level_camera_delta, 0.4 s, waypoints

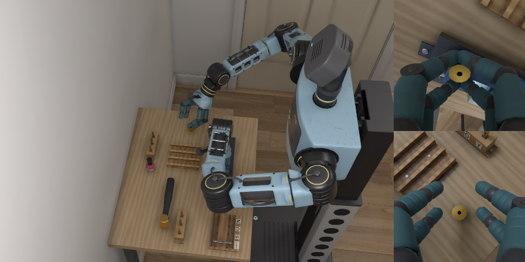R -28 1527 1098, -51 77 -40, -61 0 79, 36, tips 19 -26 131, 19 26 131, -19 30 131, -19 -30 131. L 87 1553 922, 0 100 -1, -32 1 95, 0, tips 19 4 129, 19 -6 131, -19 -4 130, -19 6 131. Base. Camera 1606, 0 82 57, 100 0 0

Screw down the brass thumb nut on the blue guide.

R500500500t500500500i500501500m500500500r500500500 L498499500500500500513t499510502i500491500m500488502r500508500 B500500500
